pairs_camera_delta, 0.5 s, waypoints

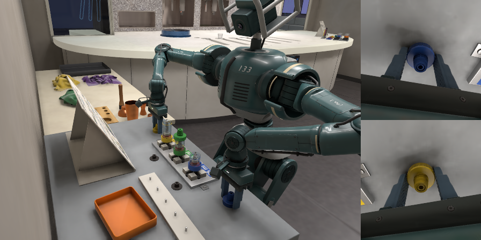R -107 41 1217, -3 91 41, -49 -37 79, 46. L 152 240 785, -3 91 40, -47 -37 80, 46. Base. Camera 548, 3 -91 -41

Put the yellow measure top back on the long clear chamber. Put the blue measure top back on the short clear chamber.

R: position x=+2 y=-18 z=-12 rotation rx=+0.0 ry=-0.5 rz=-0.2 grip=-37 | L: position x=-1 y=-13 z=-5 rotation rx=+0.0 ry=-0.5 rz=-0.2 grip=-37 | base forward=+0 left=+0 turn_left=+0.0
